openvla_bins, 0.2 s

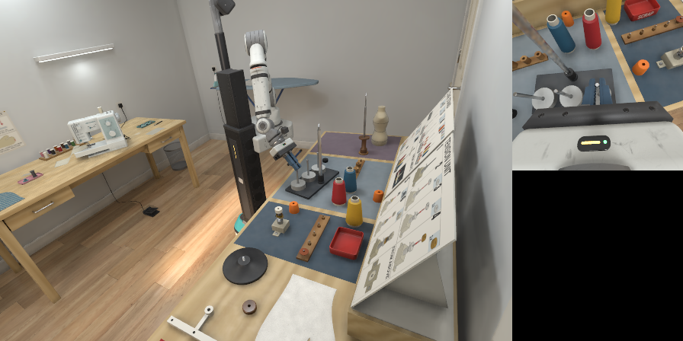R 174 -17 1171, 60 79 -13, -69 44 -58, 7. Base. Camera 1493, -15 -86 -48

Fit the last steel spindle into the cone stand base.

129 132 130 128 128 128 0 128 128 128
